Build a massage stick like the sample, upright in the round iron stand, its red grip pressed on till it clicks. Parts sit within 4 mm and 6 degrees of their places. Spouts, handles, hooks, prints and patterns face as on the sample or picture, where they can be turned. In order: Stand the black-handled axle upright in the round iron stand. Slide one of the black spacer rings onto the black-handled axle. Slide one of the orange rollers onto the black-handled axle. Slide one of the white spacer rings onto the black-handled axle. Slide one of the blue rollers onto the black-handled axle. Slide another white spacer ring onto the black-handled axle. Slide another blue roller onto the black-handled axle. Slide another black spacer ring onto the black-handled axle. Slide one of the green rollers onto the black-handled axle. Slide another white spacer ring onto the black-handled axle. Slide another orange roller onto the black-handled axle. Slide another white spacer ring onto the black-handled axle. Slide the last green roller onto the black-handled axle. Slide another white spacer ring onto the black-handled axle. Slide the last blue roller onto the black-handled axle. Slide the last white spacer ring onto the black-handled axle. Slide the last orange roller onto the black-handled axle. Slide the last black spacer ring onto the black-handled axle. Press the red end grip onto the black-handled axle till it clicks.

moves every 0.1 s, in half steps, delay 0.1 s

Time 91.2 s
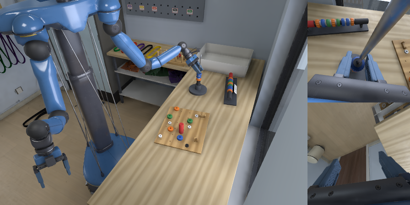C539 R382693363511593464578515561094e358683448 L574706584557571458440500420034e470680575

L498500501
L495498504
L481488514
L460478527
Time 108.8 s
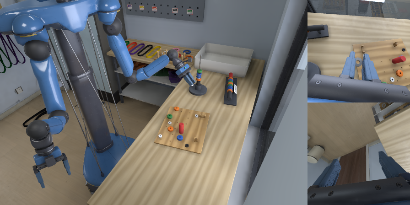C539 R382693363511593464578515561094e358683448 L551694532555570455436500423020e448690556

L519444592501498502500
L519446592501496502500
L521448591
L524450591500498500500
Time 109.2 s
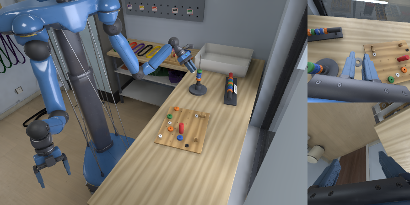C539 R382693363511593464578515561094e358683448 L556680555555571456438500421020e463685565

L525450592
L527452591502496499500
L531458590
L531464584500498500500
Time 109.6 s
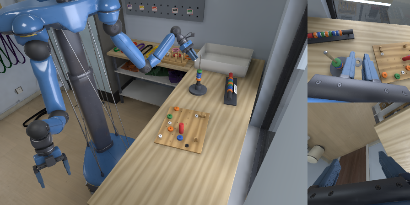C539 R382693363511593464578515561094e358683448 L562670575556571457440500420020e474678576

L530474567
L524486545
L514494522
L504498505
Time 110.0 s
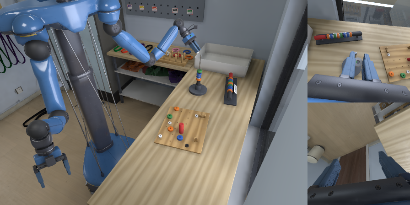C539 R383693363511593464578515561094e358683448 L568665588556571457440500420020e480672583

hold
hold
hold
hold
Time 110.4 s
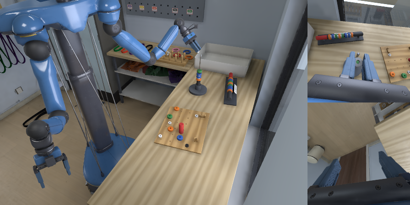C539 R382693363511593464578515561094e358683448 L568665588557571458440500420020e480672583

L513502491
L524504482
L525504480
L519504486
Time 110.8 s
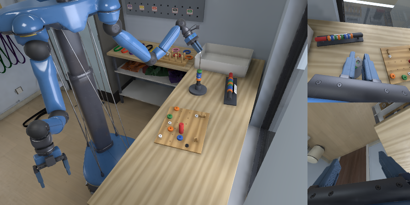C539 R382693363511593464578515561094e358683448 L572666586556571458440500420020e481672582

L511506491
L503510497
L498514501
L498518501
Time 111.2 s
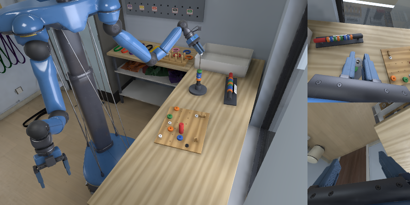C539 R382693363511593464578515561094e358683448 L574668584557571458440500420020e482672580

L500534500
L500552500
L500574500
L500590500
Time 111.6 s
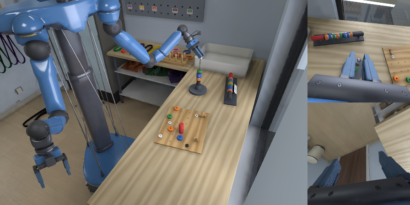C539 R382693363511593464578515561094e358683448 L574680584556571458440500420020e477675578

L498594501
L498584501
L498562501
L500540500500500500514
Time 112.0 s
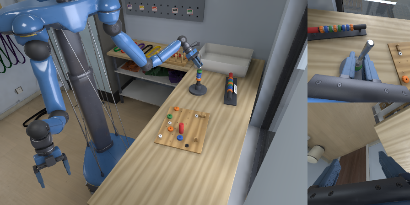C539 R382693363511593464578515561094e358683448 L574698584557571457440500420020e472679575

L500520500
hold
hold
hold
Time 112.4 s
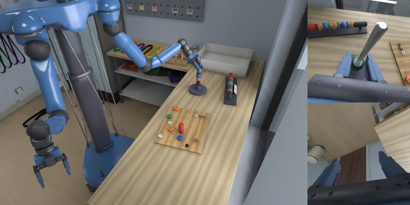C539 R382693363511593464578515561094e358683448 L574700584556571457440500420034e471680575

hold
L482488513
L461480526
L437482528500502500500
L421488519500506500513
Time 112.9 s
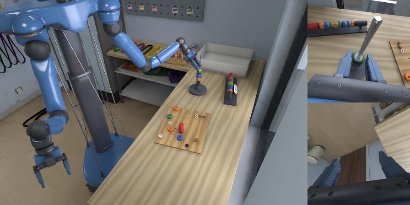C539 R383693363511593464578515561094e358683448 L568698588557571457440500420034e467682576

L422508484500508500500
L430530447500510500500
L440542425500510500500
L450546419500512500500
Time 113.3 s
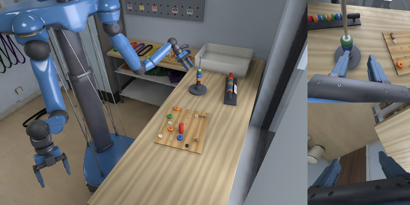C539 R382693363511593464578515561094e358683448 L551701582554571454435500424047e454688569

L456548416500512500500
L457548418498512501500
L460548418498512501500
L463548418500512500500
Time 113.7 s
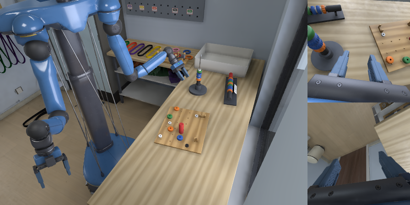C539 R382693363511593464578515561094e358683448 L542712564550571450429500430047e441691560

L464550417500512500500
L466550416500512500500
L467552417500512500500
L467554420498510501500
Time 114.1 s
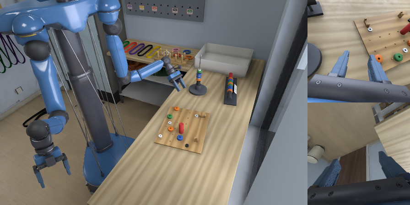C539 R382693363511593464578515561094e358683448 L534723545545571446423500437047e430692555

L468554424498508501500
L469552429499508498500
L475544447499506498500
L484530466
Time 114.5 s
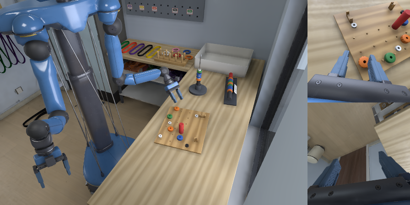C539 R382693363511593464578515561094e358683448 L528734530542571443419500441047e424692554

L491516484
hold
hold
hold
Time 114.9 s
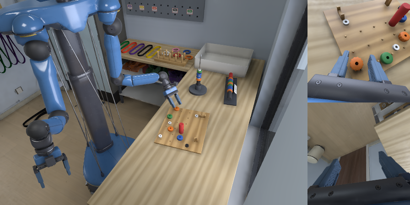C539 R382693363511593464578515561094e358683448 L525738526541571442419500442047e421692554

L501510502
L501524502
L500526500
L500522500
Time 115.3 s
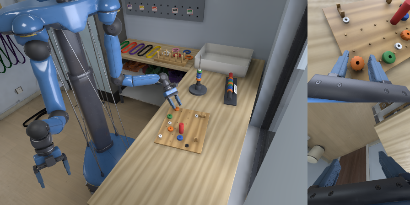C539 R382693363511593464578515561094e358683448 L525742526541570442418500442047e422692554

L500516500
L500508500
hold
L500500500
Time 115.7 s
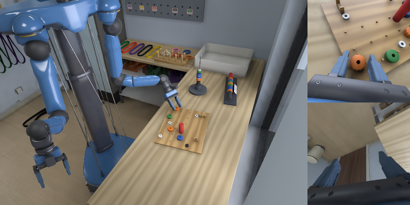C539 R382693363511593464578515561094e358683448 L525744526541570442419500442047e422692554

L500500500500500500460
L500500500500500500460
L500500500500500500460
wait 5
L498498501500500500490
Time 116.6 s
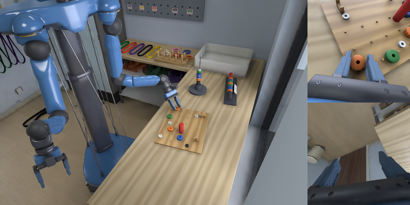C539 R382693363511593464578515561094e358683448 L525745526541571442419500442037e422692554

L498498501500500500490
L500500500500500500490
hold
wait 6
L500476500
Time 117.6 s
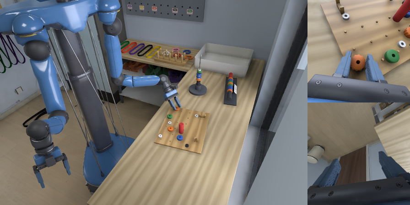C539 R382693363511593464578515561094e358683448 L525744526541571442419500442037e422692554

L501448504
L507426517500498500500
L514412531500494500500
L521410542500492500500
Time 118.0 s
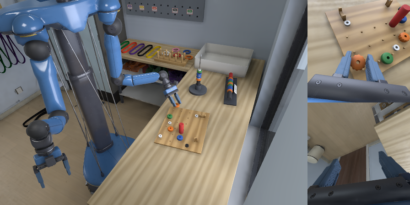C539 R382693363511593464578515561094e358683448 L526734527542571443419500441037e422692554

L526414551500492500500
L530416556500492500500
L530420559500492500500
L531422560500490500500
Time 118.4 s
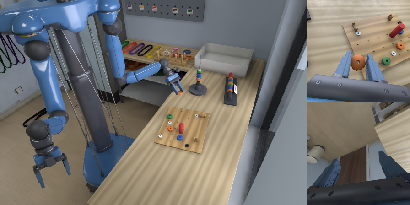C539 R382693363511593464578515561094e358683448 L531715538545570445423500436037e429692555

L533422562500490500500
L534424563500490500500
L535426565500490500500
L540428566500490500500
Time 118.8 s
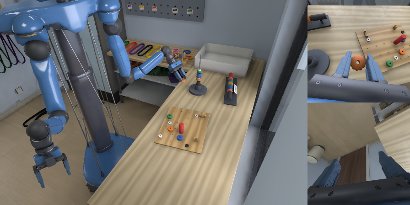C539 R382693363511593464578515561094e358683448 L540696554550570449429500430037e446691561

L541430568500490500500
L541432568500490500500
L541434568500490500500
L545436570500490500500
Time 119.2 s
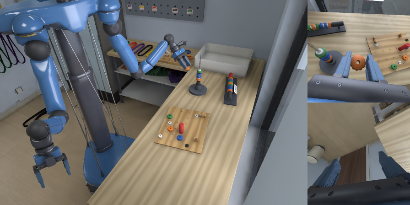C539 R383693363511593464578515561094e358683448 L549680569553570453434500425037e461685570

L549438568500490500500
L552444566500492500500
L553454563502494499500
L546470550502496499500
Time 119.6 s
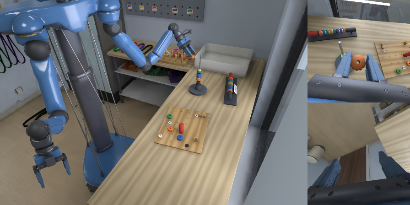C539 R382693363511593464578515561094e358683448 L558669582556570456438499421037e472678578

L536484532
L519492515500498500500
hold
hold
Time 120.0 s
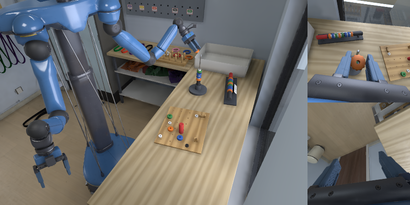C539 R383693363511593464578515561094e358683448 L567664590557571457440500420037e479672583

hold
hold
hold
L518502487
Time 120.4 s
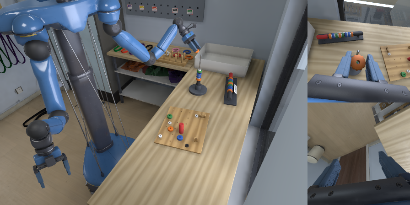C539 R382693363511593464578515561094e358683448 L566664590557571458440500420037e479672583

L534504475
L536504474
L528504481
L515506490
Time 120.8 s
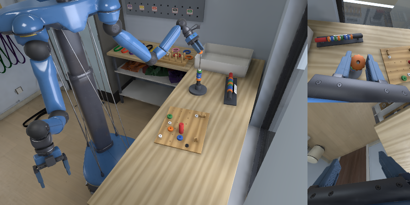C539 R383693363511593464578515561094e358683448 L573665585557571457440500420037e482671581

L505510496
L500514500
L498518501
L498532501
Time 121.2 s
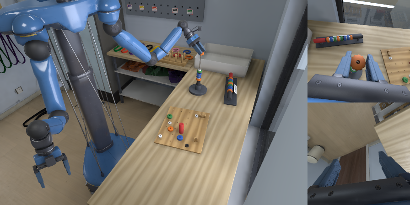C539 R382693363511593464578515561094e358683448 L574668584557571457440500420037e481672580

L500548500
L500570500
L500586500
L498588501
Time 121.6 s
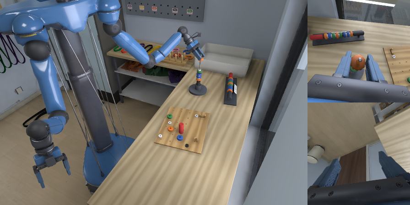C539 R382693363511593464578515561094e358683448 L574683584557571457440500420037e476676577

L498578501
L500558500
L499538498500500500512
L499518498
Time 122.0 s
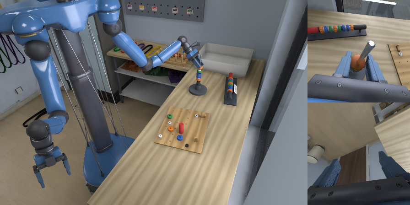C539 R382693363511593464578515561094e358683448 L574697584557570457440500420037e472679576

hold
hold
hold
hold
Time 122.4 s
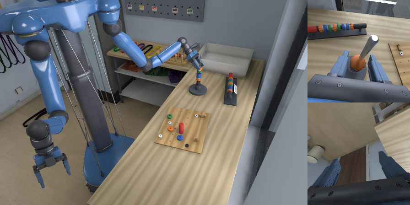C539 R382693363511593464578515561094e358683448 L574697584557571457440500420049e472679575

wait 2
L479488516
L456478528
L433480521500502500500
L416492502500508500483
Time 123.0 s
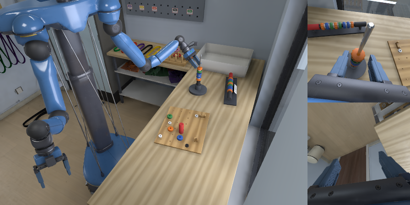C539 R383693363511593464578515561094e358683448 L568694588557571457440500420049e470680576

L417510463500512500500
L427526429500514500500
L438536411500516500500
L447536406500516500500
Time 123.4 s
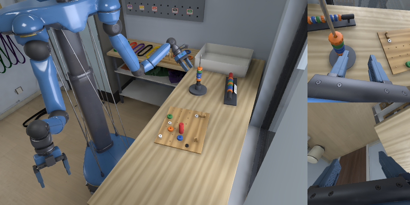C539 R382693363511593464578515561094e358683448 L549699575552571452432500427035e453688568

L449536406500516500500
L449538406498518501500
L452540406498518501500
L457540405500518500500
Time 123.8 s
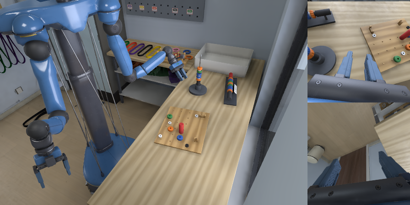C539 R382693363511593464578515561094e358683448 L538707554545571446423500436032e440692559

L458540404500520500500
L458540404498520501500
L458542404498518501500
L459542405499518498500
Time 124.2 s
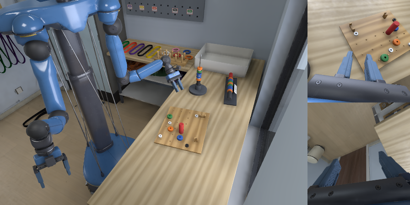C539 R382693363511593464578515561094e358683448 L528717533537571440415500447032e430692555

L459542405499518498500
L459542405500516500500
L461544407500516500500
L461546407498514501500
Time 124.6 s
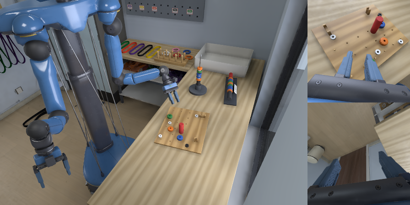C539 R382693363511593464578515561094e358683448 L519726512529571436409501459032e423692555

L461548410498512501500
L464546417500512500500
L473536436
L480526456497502500500
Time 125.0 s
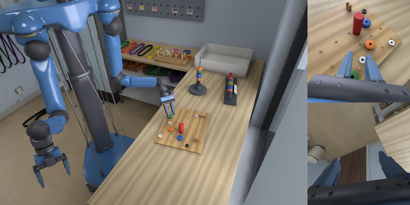C539 R382693363511593464578515561094e358683448 L511736494524571434406500466032e421692558

L489514478
L498504494
hold
hold
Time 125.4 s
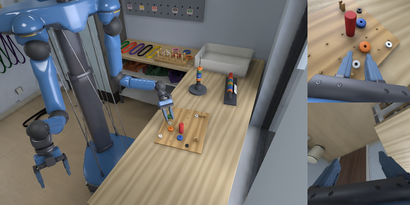C539 R382693363511593464578515561094e358683448 L510738491524570433406500467032e421692558

hold
hold
L501514502
L501528502
L500530500
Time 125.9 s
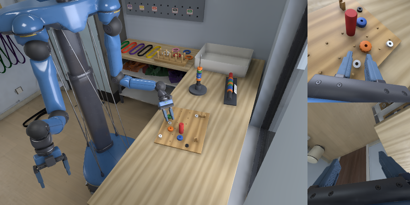C539 R382693363511593464578515561094e358683448 L510741491524570433406500467032e421692558

L500524500
L500516500
L500510500
L500504500
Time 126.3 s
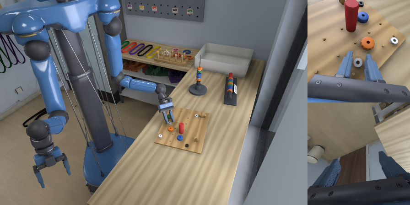C539 R382693363511593464578515561094e358683448 L510745491524570433406500467032e422692558

hold
L500500500502500499468
hold
hold
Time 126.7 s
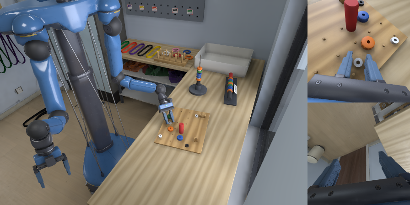C539 R382693363511593464578515561094e358683448 L510745491524571433406501467032e422692558

hold
hold
hold
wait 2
L500474503
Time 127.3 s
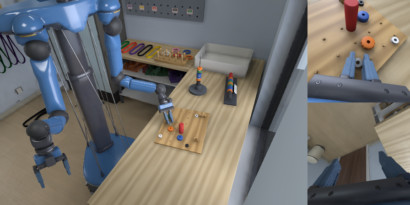C539 R382693363511593464578515561094e358683448 L510745491524571433406501467020e422692558

L504446507
L511428525498496501500
L521420545498492501500
L530420559500490500500
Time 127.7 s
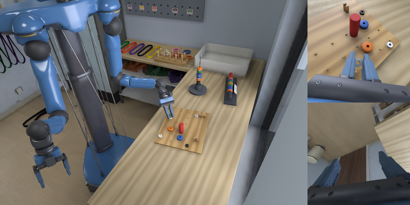C539 R382693363511593464578515561094e358683448 L513731496526570434407500464020e421692557

L535424567500490500500
L538428573501488502500
L539432575501486502500
L540436576500484500500
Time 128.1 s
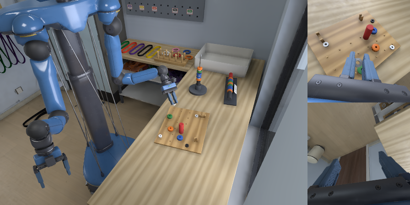C539 R382693363511593464578515561094e358683448 L521715512531571437411500455020e425692555

L542436578502484499500
L543438579502484499500
L544440581500484500500
L544440581500484500500
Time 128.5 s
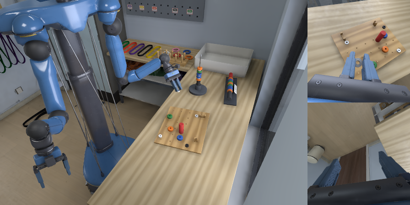C539 R382693363511593464578515561094e358683448 L529702527539570440416500446020e431692555

L544440581500484500500
L546444582500484500500
L547444584501484502500
L547444581500484500500
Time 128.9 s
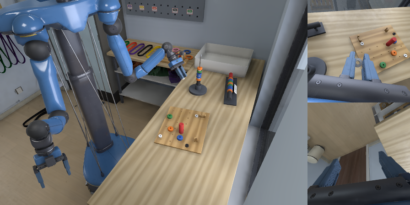C539 R382693363511593464578515561094e358683448 L540688548546571446424500435020e449690560

L547446581500484500500
L548448583500484500500
L550450584502484499500
L551450583502486499500
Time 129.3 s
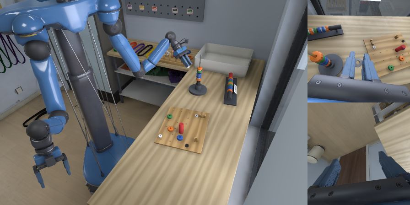C539 R382693363511593464578515561094e358683448 L550678564551570451431500427020e460686567

L553452581500486500500
L556458579500488500500
L556464573502490499500
L549474556
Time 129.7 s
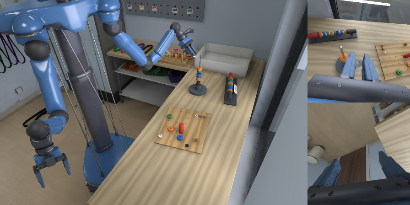C539 R382693363511593464578515561094e358683448 L562668582556571456438500421020e473678577

L536486538500496500500
L517494517
L505498503
hold
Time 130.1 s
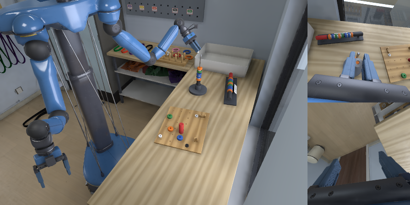C539 R383693363511593464578515561094e358683448 L568665589557571458440500420020e480672583

hold
hold
hold
L513502491
L525502480
